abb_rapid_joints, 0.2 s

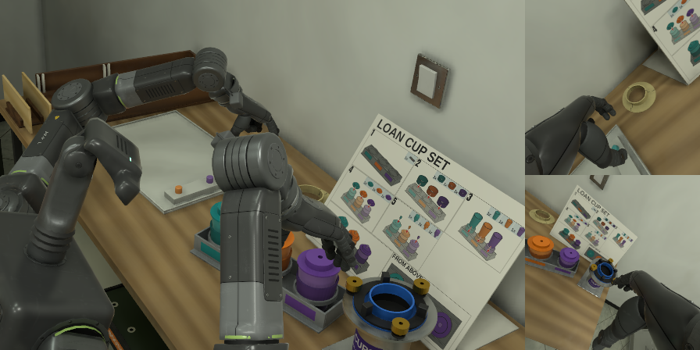R joints 169 60 -80 98 -74 116 -137, 395 -312 1123, 0 0 -100, 100 0 0, 96, tips 15 -12 123, 21 106 124, 4 106 125, -13 107 122, -28 104 102. L joints 136 47 -88 83 86 -81 31, 657 267 954, 0 0 -100, -100 10 0, 64, tips 15 -8 124, 24 -86 125, 6 -86 125, -10 -40 66, -22 -39 60. Torso joints 79. Base. Camera -106 -975 1759, 46 72 -51, 86 -50 8
T_ROB_R: MoveAbsJ [168.7,59.9,-80.4,98.2,-74.1,115.7,-137.1], vmax, fine, tool0;
T_ROB_R: g_MoveTo 96.0;
T_ROB_R: Set_thumb [14.9,-12.0,123.1];
T_ROB_R: Set_index [21.1,105.6,124.2];
T_ROB_R: Set_middle [3.9,106.3,125.3];
T_ROB_R: Set_ring [-12.6,106.7,121.6];
T_ROB_R: Set_little [-28.2,104.3,102.2];
T_ROB_L: MoveAbsJ [135.6,47.3,-87.6,82.5,85.6,-80.8,30.7], vmax, fine, tool0;
T_ROB_L: g_MoveTo 63.6;
T_ROB_L: Set_thumb [14.9,-7.6,123.9];
T_ROB_L: Set_index [24.1,-85.8,125.0];
T_ROB_L: Set_middle [5.8,-86.4,124.9];
T_ROB_L: Set_ring [-9.9,-40.3,65.8];
T_ROB_L: Set_little [-21.5,-38.8,59.6];
Set_torso [78.6];
Set_base [0.0,0.0,0.0];

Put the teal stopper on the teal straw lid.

T_ROB_R: MoveAbsJ [168.5,60.0,-80.5,98.4,-74.1,115.5,-137.1], vmax, fine, tool0;
T_ROB_L: MoveAbsJ [133.2,52.1,-87.8,83.1,85.3,-78.5,26.6], vmax, fine, tool0;
T_ROB_L: Set_thumb [14.9,-7.5,123.9];
T_ROB_L: Set_index [24.1,-86.0,125.0];
T_ROB_L: Set_middle [5.8,-86.6,124.9];
T_ROB_L: Set_ring [-10.0,-40.3,65.9];
T_ROB_L: Set_little [-21.3,-38.7,59.6];
Set_base [-0.1,0.1,0.0];
